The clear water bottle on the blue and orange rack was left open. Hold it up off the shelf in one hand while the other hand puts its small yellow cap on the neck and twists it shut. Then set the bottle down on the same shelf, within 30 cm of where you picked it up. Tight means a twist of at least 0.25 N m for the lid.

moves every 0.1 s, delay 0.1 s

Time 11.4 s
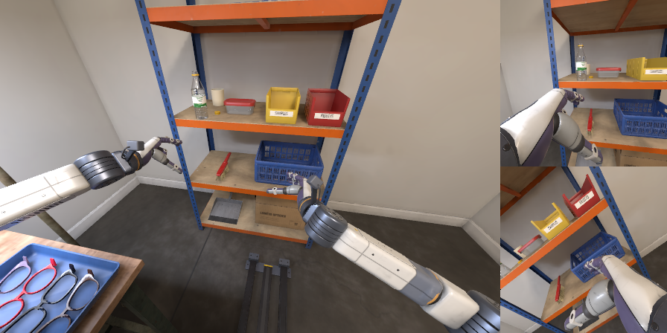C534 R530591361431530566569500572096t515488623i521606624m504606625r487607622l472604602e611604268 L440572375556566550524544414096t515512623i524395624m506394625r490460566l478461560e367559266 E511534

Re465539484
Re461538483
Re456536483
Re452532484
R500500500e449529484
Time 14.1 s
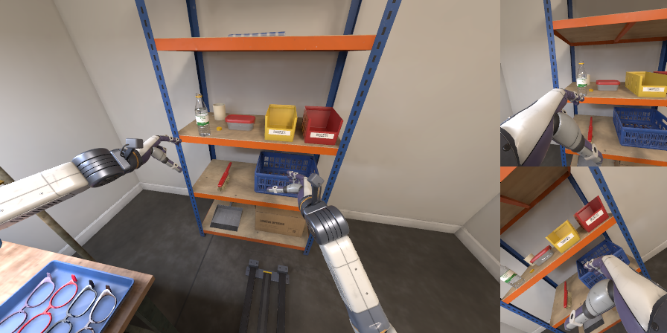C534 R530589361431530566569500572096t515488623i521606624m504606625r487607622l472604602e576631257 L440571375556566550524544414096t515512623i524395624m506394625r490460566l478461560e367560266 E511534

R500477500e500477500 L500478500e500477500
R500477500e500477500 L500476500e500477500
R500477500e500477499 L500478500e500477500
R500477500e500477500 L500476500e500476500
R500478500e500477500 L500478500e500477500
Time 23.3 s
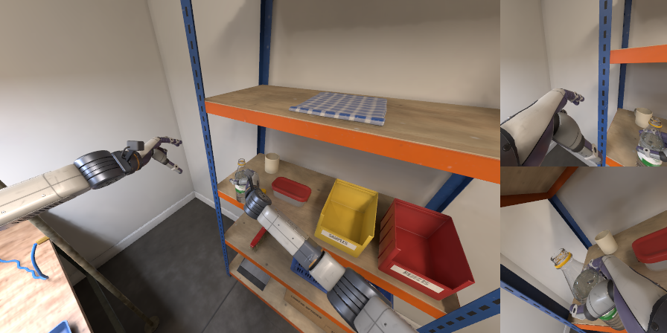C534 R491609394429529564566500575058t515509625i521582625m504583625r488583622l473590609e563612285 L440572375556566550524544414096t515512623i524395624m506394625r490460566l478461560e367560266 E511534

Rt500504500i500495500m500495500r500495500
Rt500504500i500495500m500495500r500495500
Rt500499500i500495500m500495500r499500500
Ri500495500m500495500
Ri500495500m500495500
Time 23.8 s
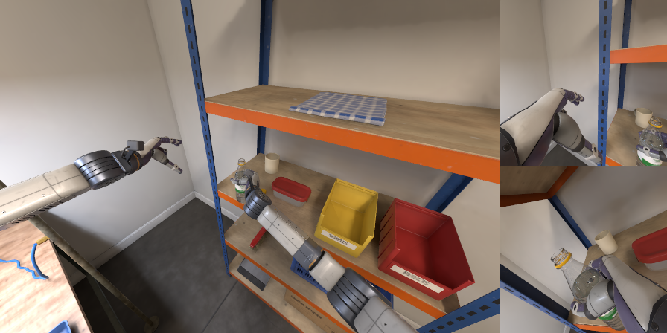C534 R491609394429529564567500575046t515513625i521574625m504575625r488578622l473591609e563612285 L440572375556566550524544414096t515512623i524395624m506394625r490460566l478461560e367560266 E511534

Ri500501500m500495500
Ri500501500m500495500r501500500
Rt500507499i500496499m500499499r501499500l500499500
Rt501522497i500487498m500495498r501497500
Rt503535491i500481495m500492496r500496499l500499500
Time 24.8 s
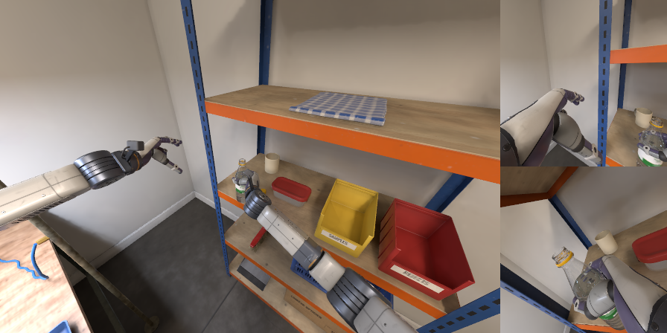C534 R491609394429529564566500575030t516522623i521566623m504568625r488576621l472588610e563612285 L440572375556566550524544414096t515512623i524395624m506394625r490460566l478461560e367560266 E511534

hold
R500497500
R501492499e507493505
R501486495e514489508
R502481489500499500500 L501500500t500495501i500507501m500506500
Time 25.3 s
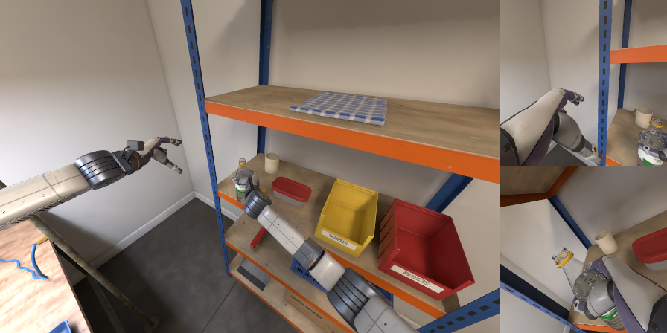C534 R491609394429529564567500575030t515522623i521566623m504567625r487575621l473588610e563612285 L440572375556566550524544414096t515512623i524395624m506394625r490460566l478461560e367559266 E511534

R504482479 L505503499499501501500t500488501i500515501m500512500
R506486469500498500500 L511508499499502503500t500488501i500514501m500512500
R508492458500498500500e524513484 L522517500498503506500t500487500i500511500m500512500
R510496451500497500500e528515479 L532525501496505508500t500488500i500510500m500512500
R511499447e529515476 L541530501495506510500t500494500i500504500m500511500
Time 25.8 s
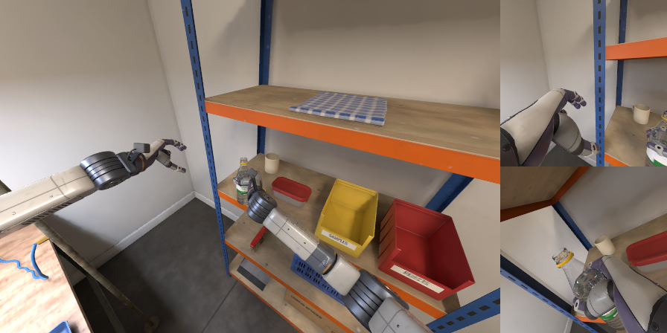C534 R493602383427529562565500576030t515522623i521566623m504567625r487575621l473588610e572613283 L444576375555569548521544413075t515499624i524410626m506407625r490460566l478461560e368566269 E511534

R513501448500497500500t502530491i500484496e528515474 L546533501494507511500t500494500i500504500m500505500
R518502450500497500500e531513472 L549536501494507512500i500501500
R525504453500496500500e536510470 L549537502494508512500t500488499i499506499m500503499r500499498l501500498
R532507458e541506467 L548536502494508512500t500496500i500502500m500503500r500500499l501500500
R538509462500497499500e545502464 L548535503494508512500t500489499i500506499m500507499r500499498l501500498
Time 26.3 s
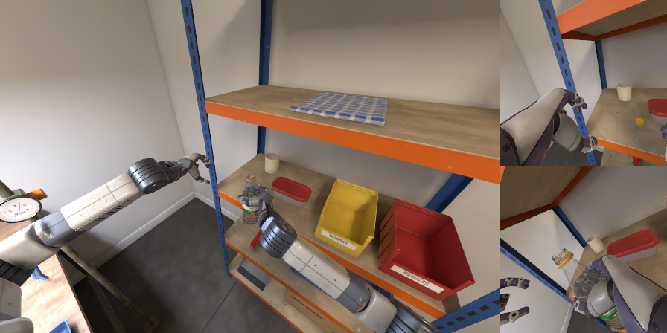C534 R501603358425529559562500579029t514522623i521566624m504567625r487575621l473588610e587620270 L465592376546582535503537407056t515488624i524418625m506417625r490460566l478461559e381585286 E511534

R541510465500496499500e548497460 L547532506494507512500t500505500i500498500m500499500r500500501l500500501
R542510466500496500500e548492458 L546529511494507512500i500498500
R542511466500497500500e547488456 L545525516494508513500
R539510467500497500500e543484456 L544522520494508513500
R537509470500497500500e539481458 L543520523494508513500
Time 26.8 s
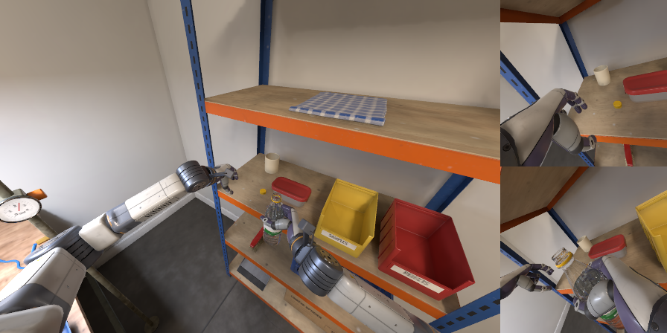C534 R520608340422529555558500582029t514522622i521566624m504567625r487575621l473588610e609618250 L488608379532593520484526405055t515488624i524418625m506418625r490460566l479461560e401594302 E511534

R533508473500497500500e534480461 L543519523493508513500
R525506480e524483470 L542519523494508513500
R516503486e516487480 L543519523494508513500
R507501493 L539518522495508512500
Rt503529492r501493498 L534515519495507510500
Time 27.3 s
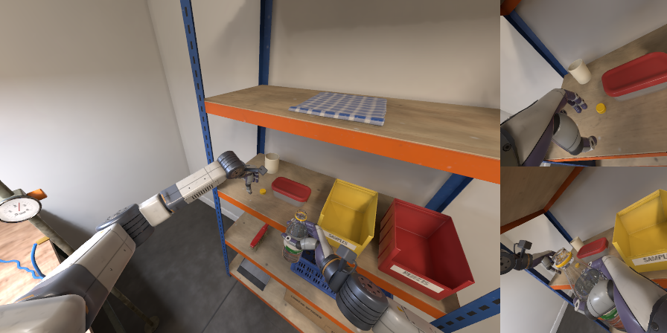C534 R533612329420529553555500584029t514522622i521566624m504567625r487575621l473588610e623610234 L508618390512599506466510406056t515489624i524418625m506418625r490460566l479461560e427591318 E511534

R500499500 L524511514497505507500
L516507509498503505500
L507504504
hold
hold
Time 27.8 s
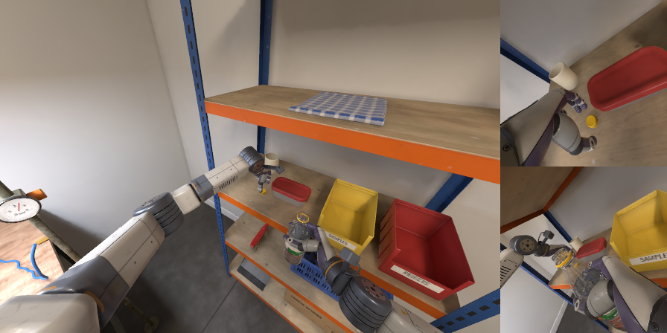C534 R534612328420529553555500584029t514522623i521566624m504567625r488575621l473588610e623610232 L519624396500600500458500409056t515489624i524418625m506418625r490460566l479461560e444586322 E511534

hold
L500503502
L500507504
L501513507
L501517509
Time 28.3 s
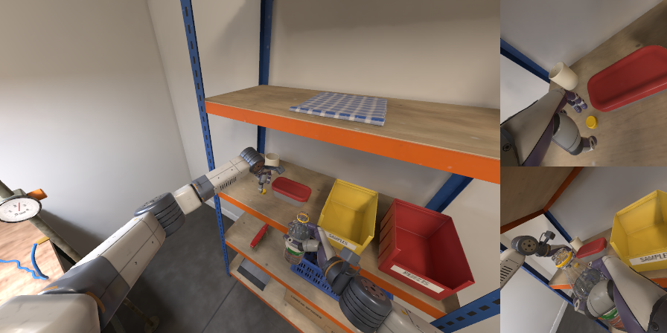C534 R534612328420529553555500584029t514522623i521566624m504567625r488575621l473588610e623610233 L519625397500600500459500409056t515489624i524418625m506418625r490460566l479461560e445587322 E511534

L501518508
L500516504
L500513501
L499512500
L500509500
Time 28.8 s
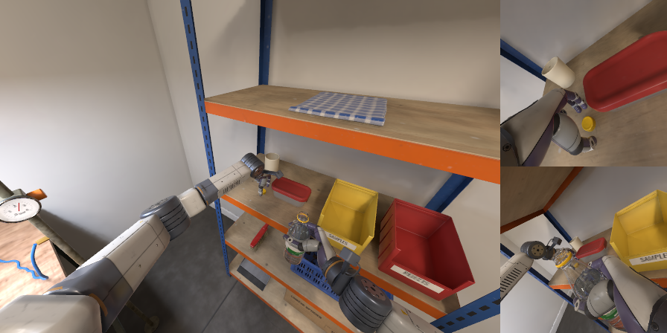C534 R534612328420529553555500584029t514522623i521566624m504567625r488575621l473588610e623610233 L519633400500600500458500409056t515489624i524418625m506418625r490460566l479461560e448589321 E511534

L500506500
hold
Rt504529492m501488495
L500501499
hold
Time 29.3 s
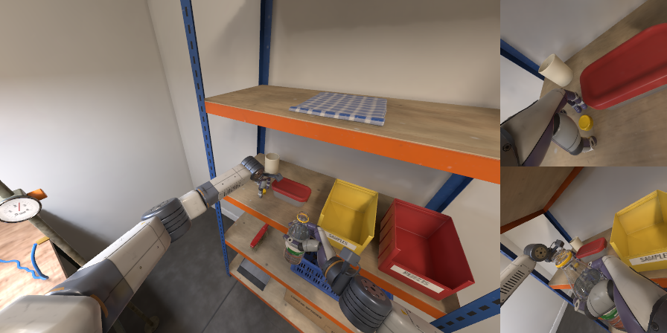C534 R534612328420529553555500584029t514522623i521566624m504567625r488575621l473588610e623610233 L519635400500600500458500409056t515489624i524418625m506418625r490460566l479461560e448590321 E511534

L500501500
L499500500t500494500i500505500m500504500
L498499500
L497499501i500505500m500504500
Lt500496500i500505500m500504500
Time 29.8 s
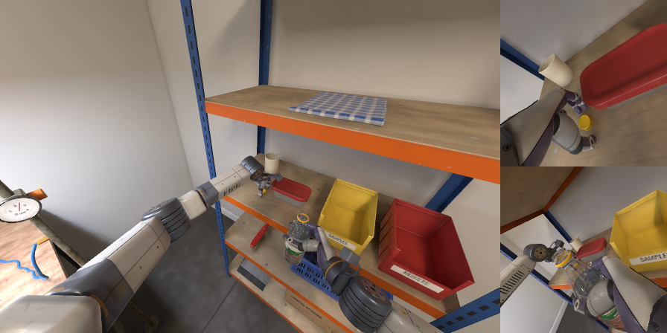C534 R534612328420529553555500584029t515522623i521566624m505566625r488575621l473588610e623610233 L519635400500600500458500409050t515485624i524421625m506420625r490460566l479461560e448590321 E511534

Lt500496500i500505500m500504500
Li500505500m500504500
Lt500497500i500505500m501504500
Lt500497500i500504500m501504500
Lt500497500i500504500m500504500
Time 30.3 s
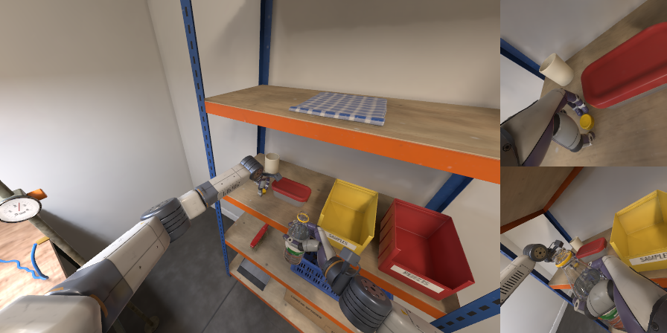C534 R534612328420529553555500584029t515522623i521566624m505566625r488575621l473588610e623610233 L518635400500600500458500409038t515480624i524428625m506426625r490460566l479461560e448590321 E511534

Lt500497500i500504500m500504500
Lt500497500i500504500m500504500
Lt500497500i500505500m500504500
Lt500497500i500505500m500504500
Lt500502500i500499500m500504500
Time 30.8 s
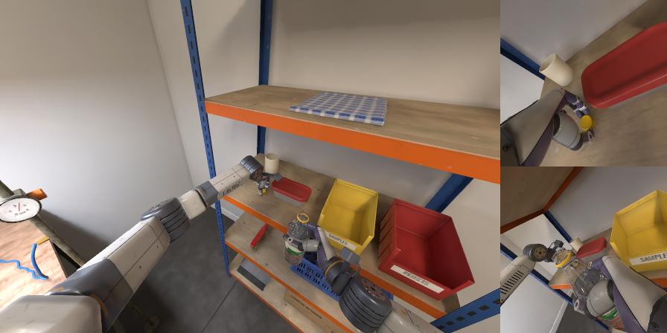C534 R534612328420529553555500584029t515522623i521566624m505566625r488575621l473588610e623610233 L519635400500600500458500409029t515477624i524434625m507432625r490460566l479461560e448590321 E511534

Lm500504500
Lt500496499i500503499m499500500
Lt500489498i500506499m500501499r500500498l500500498
Lm500500499r500500497l501500497
Lt500493499m500502499
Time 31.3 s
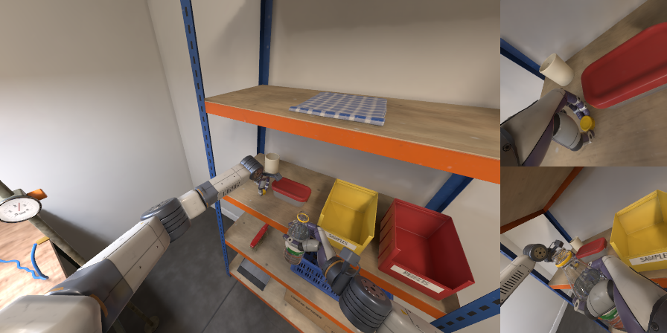C534 R534612328420529553555500584029t515522623i521566624m505566625r488575621l473588610e623610233 L519635400500600500458500409027t515477624i524435625m506435625r490460566l479461560e448590321 E511534

Lt501493499i499505499m500503499r500500497l501499497
Lt502492499m500504499r500500497
Li499506499l500500498
Lt502491499m500504499r500500497l500500498
Lt501490498l500500498
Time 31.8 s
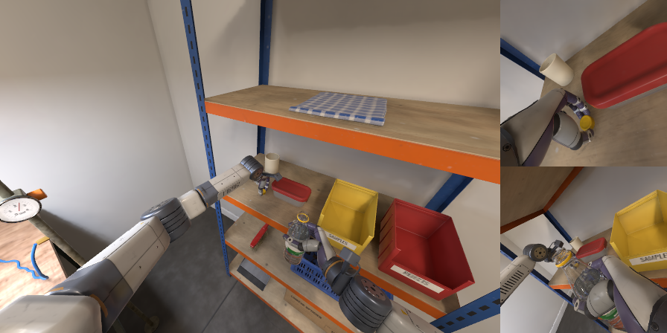C534 R534612328420529553555500584029t515522623i521566624m505566625r488575621l473588610e623610233 L519635400500600500458500409025t515475624i524436626m506435625r490460561l479460555e448590321 E511534

L500498499i499506498r500499497l500499498
L500495499l500499498
L499489499t501489498i498507498r500499498
L498481498501499500500r500499498l500499498
L495474492502498499500m500504498
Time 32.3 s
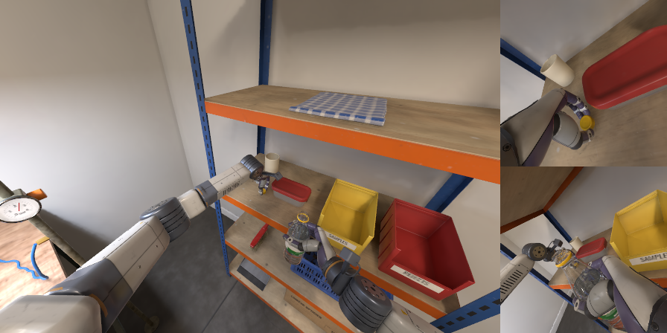C534 R534612328420529553555500584029t515522623i521566624m505566625r488575621l473588610e623610233 L519634400500600500458500409025t515475624i524436626m506435625r490459558l478459552e447589321 E511534

L491470483505496497500t501489497r500499499e471498499
L485469473507494495500t501488497r499498499
Ri499485496m500488494 L480469465509493494500t501487497i499508498m500505499
L477468461511492494500
L476467458512491493500
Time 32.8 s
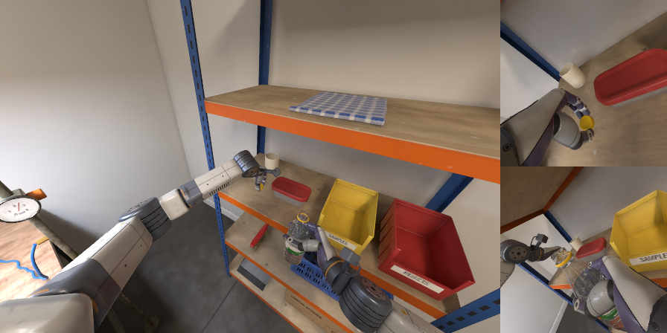C534 R534612328420529552555500584029t515522623i521566624m505566625r488575621l473588610e624610233 L513619391505599510466511407025t515475624i523436626m506435625r490457556l478458551e433589319 E511534

L476466456511490493500
L477465455510489494500
R498499500 L479464456507489496500
R494498500 L483462457502488497500e492492500
R486496500 L488459459496488499500e506484510
